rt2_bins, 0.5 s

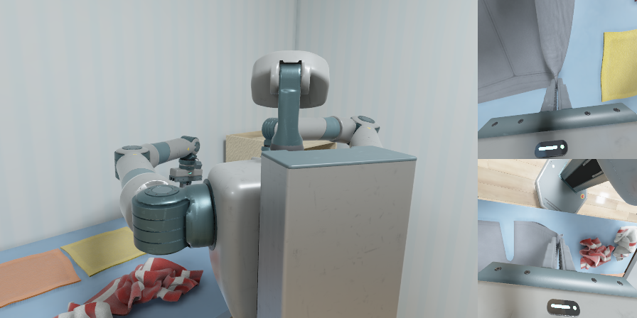R 358 -69 184, -12 22 -97, -44 86 25, 8. L 748 109 74, -6 12 -99, -45 88 14, 5. Base. Camera -526 284 563, 93 -30 -22, -30 -95 1

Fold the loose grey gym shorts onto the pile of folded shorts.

0 128 129 128 127 128 128 245 128 129 128 127 128 128 255 162 85 128
